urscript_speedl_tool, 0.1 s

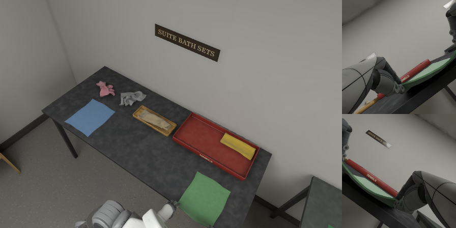R 300 1387 316, 34 63 70, 28 -78 56, 0, tips 17 40 135, 19 55 136, 7 49 68, -11 46 60. L 120 1388 439, 52 63 58, -42 78 -47, 0, tips 17 -43 136, 18 -58 136, 7 -49 68, -11 -47 60. Base. Camera 1433, 4 77 64, 100 -6 0

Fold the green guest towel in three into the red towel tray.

speedl(in_tool([-0.008, 0.097, -0.025, 0.12, 0.01, 0.01]), a=5) # right
rq_move(254) # right
set_thumb([0.000, 0.000, 0.000]) # right
set_index([0.000, 0.000, 0.000]) # right
set_middle([0.000, 0.000, 0.000]) # right
set_ring([0.000, 0.000, 0.000]) # right
speedl(in_tool([-0.007, -0.097, -0.025, -0.13, -0.01, 0.01]), a=5) # left
rq_move(255) # left
set_thumb([0.000, 0.000, 0.000]) # left
set_index([0.000, 0.000, 0.000]) # left
set_middle([0.000, 0.000, 0.000]) # left
set_ring([0.000, 0.000, 0.000]) # left
set_base([0.000, 0.000, 0.00])
